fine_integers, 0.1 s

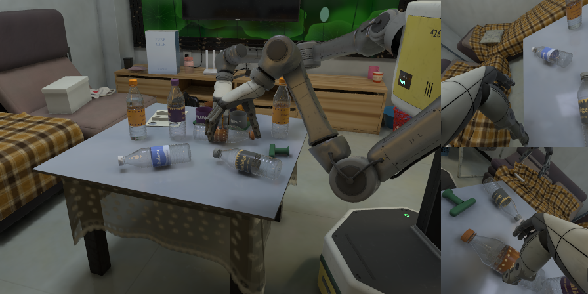R 587 -385 583, 0 1 -100, 26 97 1, 81, tips 11 3 133, 24 99 135, 6 100 135, -11 101 131. L 596 -1 684, 0 0 -100, -100 0 0, 104, tips 9 10 133, 25 -112 135, 7 -113 135, -11 -113 131. Base. Camera 692 850 1022, -6 -91 -40, -100 7 0
58733,-38499,58293,-4098,-31147,-122,8095,1078,262,13347,2441,9925,13514,641,10029,13549,-1127,10077,13123,59644,-51,68373,22217,-22212,-48,10370,877,992,13309,2489,-11245,13485,650,-11257,13531,-1136,-11327,13127,0,0,0

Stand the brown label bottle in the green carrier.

58706,-38570,55159,-4249,-31126,19,7107,1178,862,13447,2441,9324,13614,642,9529,13549,-1127,9577,13123,59647,-48,68370,22216,-22213,-25,10370,877,992,13309,2489,-11245,13485,650,-11257,13531,-1136,-11327,13128,-1,-1,-1
